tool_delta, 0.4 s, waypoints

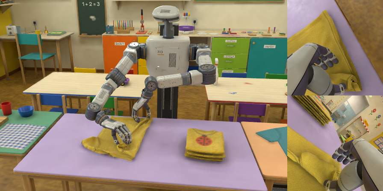R -105 716 1192, 33 87 -36, 83 -45 -33, 52, tips 15 13 125, 21 80 126, 4 81 125, -12 81 122, -28 83 110. L -6 719 1471, 29 96 -1, 96 -29 -3, 47, tips 15 -16 124, 22 -78 125, 4 -78 125, -13 -78 121, -28 -81 110. Camera 752, 0 37 93, 100 1 0

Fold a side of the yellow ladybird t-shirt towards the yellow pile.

R508501494521501494518t500491500i500509500m500509500r500509500l500509499 L501508488523499501523t500511500i500489500m500489500r500489500l501492499
